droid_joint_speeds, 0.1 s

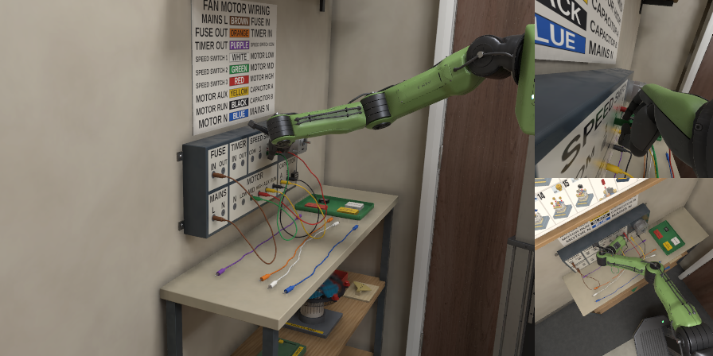R joints 7 61 62 -105 135, 248 -769 273, -15 -55 -82, -87 -32 37, 0, tips 14 37 105, 18 57 109, 7 45 62, -10 43 56. Torso joints 907. Base. Camera 1390 485 647, -64 -72 -25, -75 66 2

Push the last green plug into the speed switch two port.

[-0.15, 0.01, 0.22, -0.20, 0.08, 1.00, -0.024, -0.042, 0.038, -0.021, 0.039, 0.040, 0.000, 0.000, 0.000, 0.000, 0.000, 0.000, 0.000, 0.000, 0.000, 0.00]
